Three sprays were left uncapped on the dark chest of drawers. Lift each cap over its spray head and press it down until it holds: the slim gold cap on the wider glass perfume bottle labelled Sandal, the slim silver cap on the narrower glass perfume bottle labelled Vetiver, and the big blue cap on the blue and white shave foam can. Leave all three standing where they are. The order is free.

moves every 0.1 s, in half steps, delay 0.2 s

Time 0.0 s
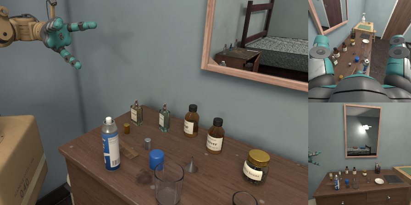C526 R443530426589507456457541420133t500420620i570540620m430540620e346474373

hold
R504504501507506498500t500504500i497498500m503498500
R511510505518518495500t500507500i494496500m506496500
R516514509527526495500t500510500i492495500m508495500
R516516509528526496500t500510499i491495499m509495499
R514516508527526495500t500511499i491495499m509495499
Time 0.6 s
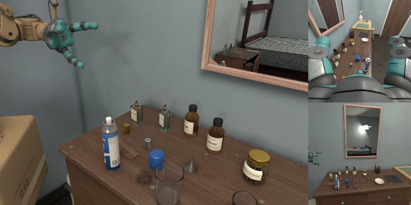C526 R444532426586509449452549428128t500425620i565537620m435537620e348473378

R514516508528526493500t500511499i491495499m509495499
R516516509528526493500t500511500i491495500m509495500
R516516507528528496500t500511500i490494500m510494500
R516516507528528496500t500511500i490494500m510494500
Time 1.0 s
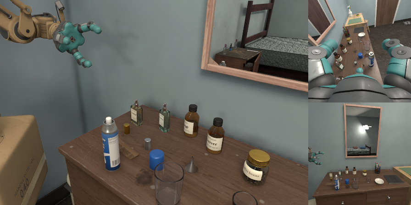C526 R448536428575518436442565450103t500439619i554531619m446531619e356471390

R516514509527526495500t500511500i490494500m510494500
R514514508528526493500t500512500i490494500m510494500
R514516508528526493500t500512500i490494500m510494500
R516516507527526495500t500512500i490494500m510494500
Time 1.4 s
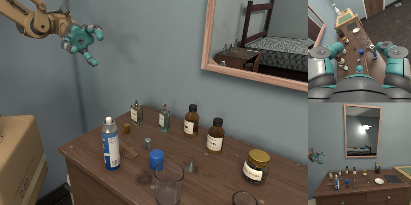C526 R451539430562529427438575478077t500452619i543525620m457525620e361470398

R516516507528526496500t500511500i489494500m511494500
R516514507530526495500t500511500i489494500m511494500
R513516507528526493500t500505500i490494500m510494500
R514516508527526495500t500505500i495497500m505497500
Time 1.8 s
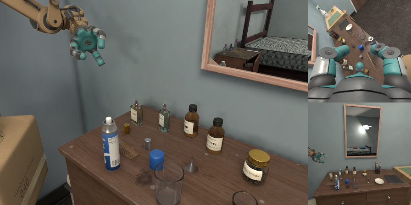C526 R454543431548543424440579507051t500466620i532518620m468518620e366471403

R516516507527526495500t500501500i498499499m502499499
R514516505528526493500t500507497i492495495m508495495
R513516507528524493500t500502500i498499500m502499500
R513514507528524496500t500504499i495497498m505497498
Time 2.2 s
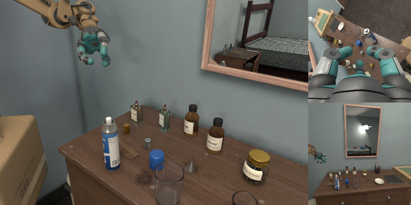C526 R458547433535557425448578535037t500471619i525514620m475514620e370471406

R516516507528526496500t500507496i490494494m510494494
R516516507528526493500t500499501i501501501m499501501
R513516507528526493500
R513516504528526493500
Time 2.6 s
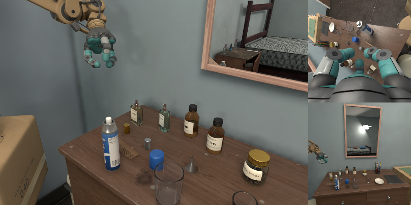C526 R461550435524570433460570559021t500478617i517510616m483510616e372472407

R514516505528526493500
R514518505528526493500
R511518505530526495500
R511516505528526496500
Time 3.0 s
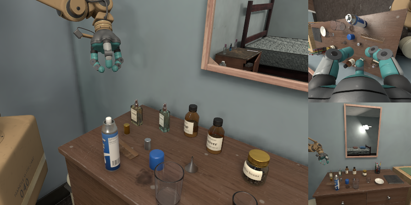C526 R464554436516582445478557579031t500474620i522513619m478513619e374472407

R514516505527526495500
R514518505528526493500
R511518505528524493500
R510518504528526493500
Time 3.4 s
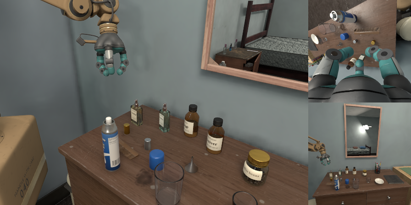C526 R467558437510592461497539592032t500473620i523513619m477513619e376472406

R510518504528526493500
R510518504528526493500
R510518504528526493500
R510520504528526493500
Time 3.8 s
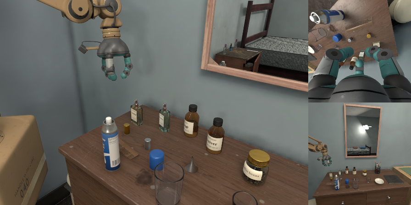C526 R469563439509597480517519597032t500473620i523513619m477513619e376472404

R510520504528526493500
R509520503530526495500
R509520503530524495500
R507520501527524495500
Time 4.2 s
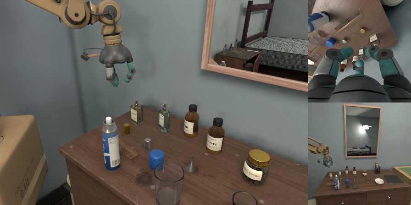C526 R471567440511599499537497593032t500473620i523513619m477513619e375472403

R504522501527526495500
R504522501528526493500
R503522500528526493500
R500516500521520495500
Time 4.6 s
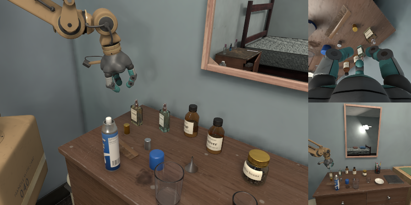C526 R473572440517597517553477581032t500473620i523513619m477513619e375471401

hold
R500500500
hold
hold
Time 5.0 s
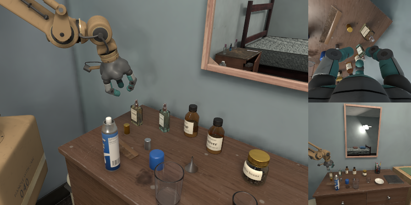C526 R473575440522594526561466571032t500473620i523513619m477513619e374471400

R498512496t500499500
R495530490
R498554490
R501574496
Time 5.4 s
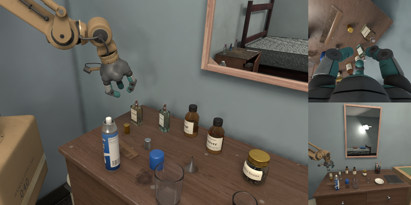C526 R473577440522594526561466571032t500473620i523513619m477513619e375471401

R504584501
R504584504
R504572504
R504556504
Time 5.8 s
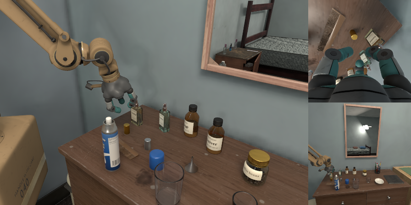C526 R473593439523594526561465571032t500473620i523513619m477513619e387474404

R501534501
R500512500
hold
hold
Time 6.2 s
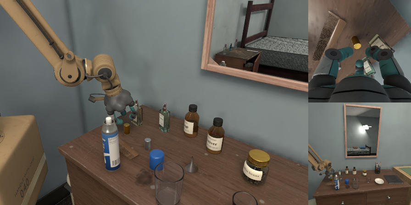C526 R474604440522594526561466571032t500473620i523513619m477513619e399479407

R500502500
R500516503
R503530506
R503540506
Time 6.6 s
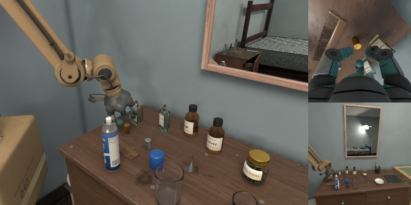C526 R474605440522594526561466571032t500473620i523513619m477513619e399480407

R502542504
R501534501
R501524501
R500514500
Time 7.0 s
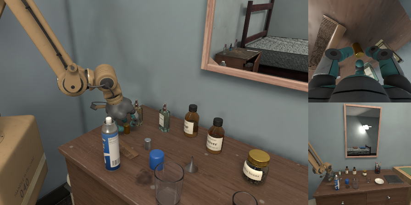C526 R475613441522594526561466571032t500473620i523513619m477513619e407484410

hold
hold
Rt500502500i499499500m501499500
Rt500505500i496498500m504498500
Rt500505500
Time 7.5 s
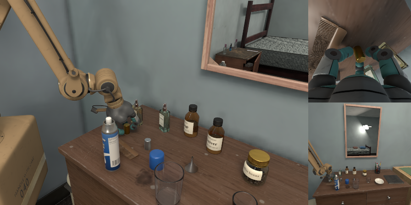C526 R475616441522594526561466571032t500473620i523513619m477513619e410486411

Rt500505500i496498500m504498500
Rt500505500i495497503m505497503
Rt500505500i495497503m505497503
Rt500506500i494496501m506497501
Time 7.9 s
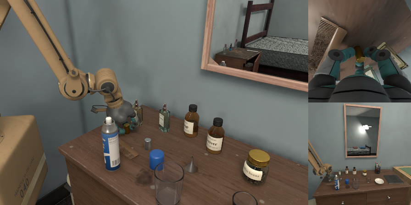C526 R475616441522594526561466571024t500477620i520511620m480511620e410486411

Rt500504497i491495495m509495495
Rt500512490i479488482m521488482
Rt500520482i470483467m530483467
R500496500t500521482i469482463m531482463
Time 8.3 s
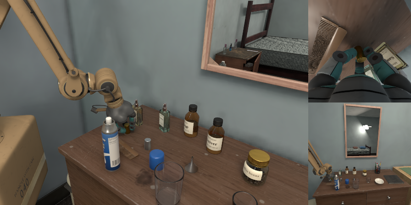C526 R475616441522594526561466571019t500482621i518510624m482510624e410486411

R501474501m530483465
R502448504t500519484
R503422511499500501500i470483465
R508408521497500503500
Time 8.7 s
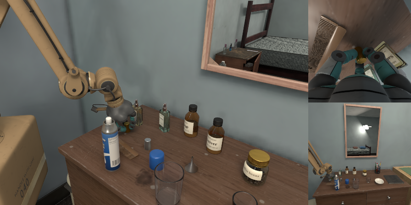C526 R475614441522594526561466571015t500483618i517510622m484509622e408485410

R514406532497500503500
R520410543497500503500
R526420554496500502500
R529438563496500502500
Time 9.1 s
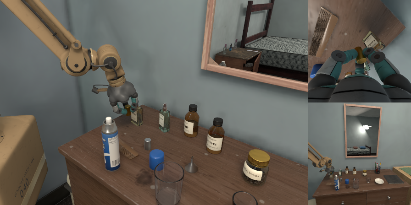C526 R477595445520595524562469572015t500483618i517510622m484509622e394477408

R526474554
R520506538499500501500
R508512518
Rt500518485i469483464
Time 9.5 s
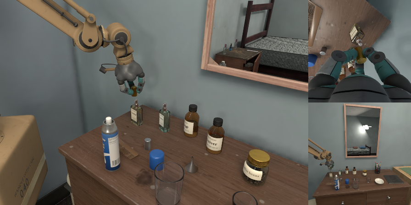C526 R482583457518596521562472573015t500483618i517510622m484509622e391477410

R499498499501500499500
hold
R500502500
R499508499504500496500
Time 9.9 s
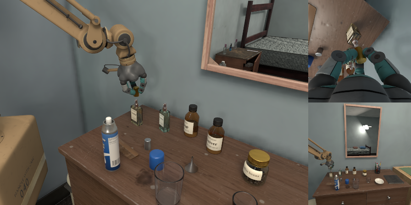C526 R483584460518596521562472573015t500483618i517510622m484509622e393478411

R496512496505500491500
R496516496
R497520500
R500520500
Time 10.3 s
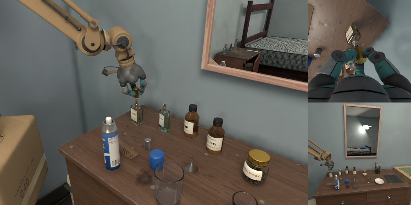C526 R483586459521595523562469572015t500483618i517510622m484509622e393477411

R500516500
R500516500
R500516500
R500514500
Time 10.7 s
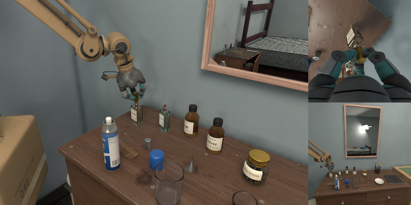C526 R483590459522595523561468572015t500483618i517510622m484509622e395478412

R499514499t500518486m530483465
hold
R500502500
hold
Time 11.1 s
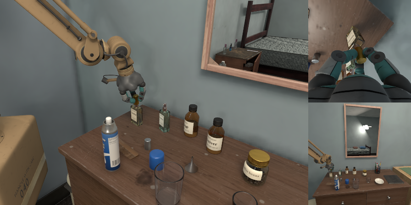C526 R483594459522595523561468572015t500483618i517510622m484509622e397480413

hold
R500508500
R500518500
R501520501
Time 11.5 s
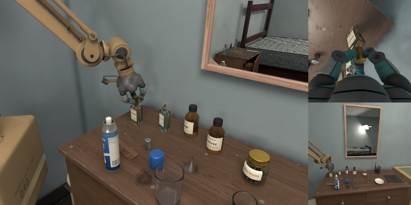C526 R483594459522595523561468572015t500483618i517510622m484509622e397480413

R501518501
R503524503t500517487m531483464
R503528503t500519484i470483466m530483466
R503526503
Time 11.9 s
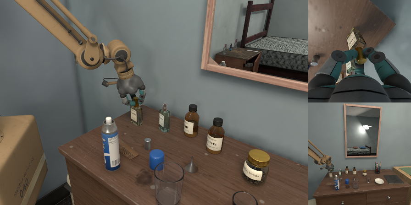C526 R483596459522595523561468572015t500484617i517510622m484509622e399481414

R504526504
hold
hold
R502512504
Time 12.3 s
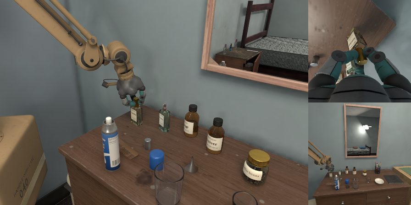C526 R483597459522595524561467572015t500486616i517510622m483510622e400481414

R500500503
R501490501
R500480500
R499482499
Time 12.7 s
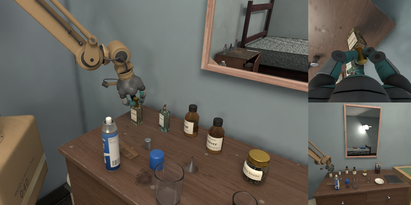C526 R483597459522595523561468572015t500485616i517510622m483510622e399481414

hold
R500498500
hold
hold
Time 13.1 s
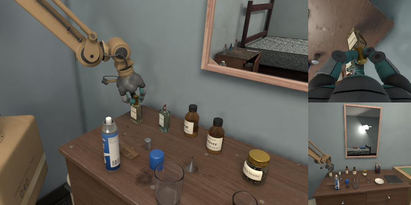C526 R483594459522595523561468572015t500485616i517510622m483510622e398480413

hold
hold
R500510500
R500518500t500514490i475485477m525486477
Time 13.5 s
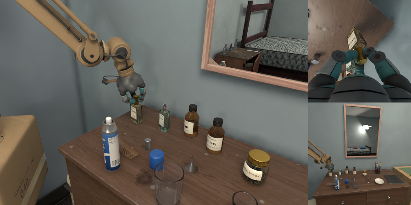C526 R483594459522595523561468572015t500485616i517510622m483510622e397480413

R500514500t500505497i490494494m510494494
Rt500500499i500500499m500500499
Rt500499499i501500497m499500497
Ri501500497
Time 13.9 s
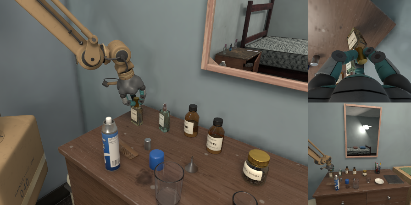C526 R483597459522595523561468572016t500485617i518510622m483510622e399481414

Rt500499500m500500498
Rt500497500i502501498m498501498
Rt500492502i505503499m496503499
Rt500490503i505503499m495503499
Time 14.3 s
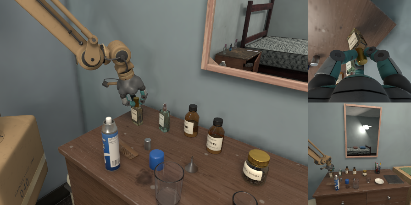C526 R483597459522595523561468572020t500483616i520511621m481511620e399481414

Rt500493503i503502500m497502500
R500498500i501500500
R500486500
R500470500
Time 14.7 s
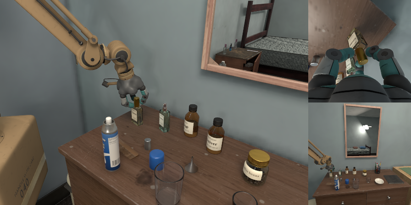C526 R483597459522595523561468572032t500474619i524514619m477513619e399481414

R499458499
R500452494
R505456474
R513466449501502499500
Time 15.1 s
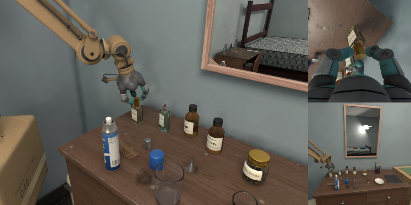C526 R483591459522595523561468572033t500473620i523514619m477514619e396479412

R520486426501506499500
R523502412500508500500
R523514409501510501500
R523522409503512500500
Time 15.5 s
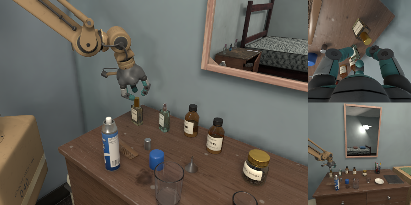C526 R485584449522595523563468571033t500473620i523514619m477514619e391476407

R523530412501510499500
R524538416500510500500
R523548426500510500500
R519554439500510500500
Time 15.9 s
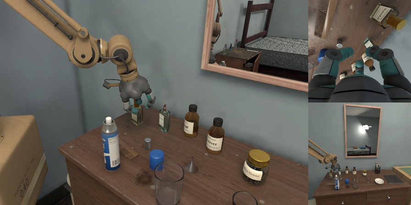C526 R490589429524594523568466565033t500473620i523514619m477514619e395477402

R514552461500508500500
R509542481500506500500
R503524494
hold
